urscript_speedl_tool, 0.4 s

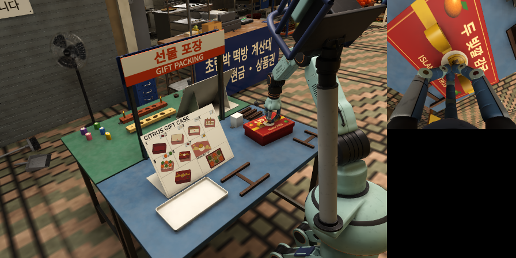R 362 785 1323, -4 100 6, 48 -4 88, 0, tips 0 -8 146, 6 4 146, -7 1 147. Base. Camera 877, -5 52 85, 100 9 0

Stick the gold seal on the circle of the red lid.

speedl(in_tool([-0.003, -0.005, 0.006, 0.09, -0.13, -0.14]), a=5)
rq_move(255)
set_thumb([0.000, 0.000, 0.000])
set_index([0.000, 0.000, 0.000])
set_middle([0.000, 0.000, 0.000])
set_base([0.000, 0.000, 0.000])
